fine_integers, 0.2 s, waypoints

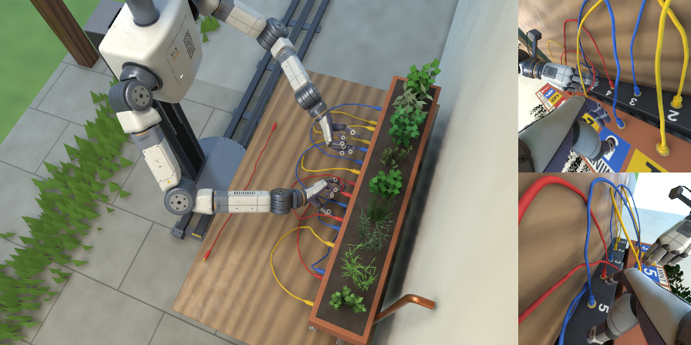R 699 -206 63, 87 -6 -50, 6 100 -1, 92, tips 15 -5 124, 23 98 127, 7 106 125, -10 40 66, -22 39 59. L 707 -18 168, 99 4 -16, 6 83 55, 27, tips 15 -26 124, 24 -68 125, 6 -68 125, -10 -40 66, -21 -39 59. Base. Camera 746 -736 1422, -23 37 -90, 94 32 -10
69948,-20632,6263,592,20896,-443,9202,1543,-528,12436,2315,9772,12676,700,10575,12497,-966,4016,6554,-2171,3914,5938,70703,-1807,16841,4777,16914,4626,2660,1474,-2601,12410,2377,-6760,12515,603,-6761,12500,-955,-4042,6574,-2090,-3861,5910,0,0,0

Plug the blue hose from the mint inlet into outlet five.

69924,-20516,6292,263,20703,-798,7168,1543,672,12436,2333,9203,12548,600,9275,12497,-970,3980,6603,-2157,3914,5924,70700,-1791,16846,4776,16913,4626,2674,1454,-2559,12389,2379,-6767,12513,607,-6766,12484,-959,-4053,6558,-2073,-3869,5855,1,1,1
